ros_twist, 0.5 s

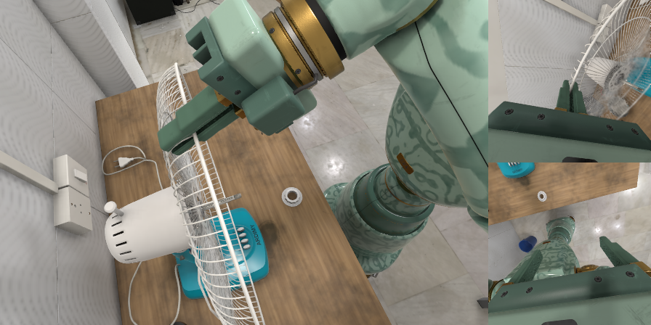R 284 -202 505, 0 0 -100, 0 -100 0, 110. L 643 33 565, 86 -2 -50, -50 0 -86, 3. Camera 615 191 782, -9 -45 -89, -94 33 -7

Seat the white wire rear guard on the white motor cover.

right_twist: {linear: {x: 0.000, y: 0.000, z: 0.000}, angular: {x: 0.00, y: 0.00, z: 0.00}}
right_gripper: {position: 0.110}
left_twist: {linear: {x: 0.016, y: -0.001, z: 0.002}, angular: {x: 0.00, y: 0.00, z: 0.00}}
left_gripper: {position: 0.000}
